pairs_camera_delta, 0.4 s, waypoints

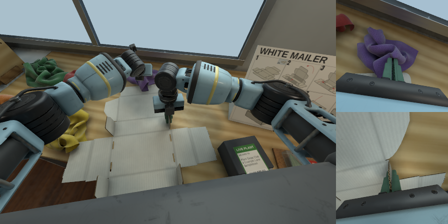R 3 34 566, 2 69 72, 99 -11 8, 2. L -122 -198 682, 4 -12 99, 100 4 -4, 4. Base. Camera 1282, 0 -58 -81

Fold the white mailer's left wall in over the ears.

R: position x=+8 y=+38 z=-27 rotation rx=-0.4 ry=+0.0 rz=-0.3 grip=-2 | L: position x=+3 y=+1 z=-2 rotation rx=+0.0 ry=+0.1 rz=+0.1 grip=-4
